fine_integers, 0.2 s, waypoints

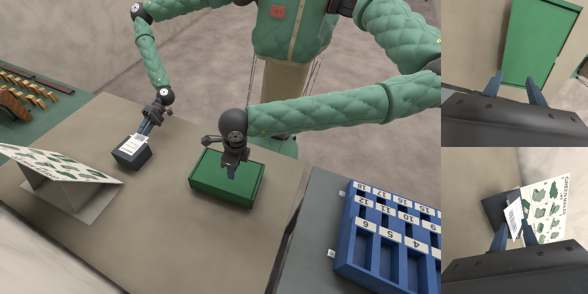R 753 -438 86, 95 -4 -31, 31 -2 95, 30. L 816 37 177, -1 0 -100, -100 -6 1, 50. Base. Camera 1186 188 781, -56 -30 -77, -43 90 -3
75344,-43760,8628,14670,13981,10199,2970,81605,3750,17736,22907,-21469,-89,4977,0,0,0

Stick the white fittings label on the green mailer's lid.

75711,-43801,8521,14662,13968,10194,2970,81574,3757,17772,22916,-21478,-92,4977,1,-1,5
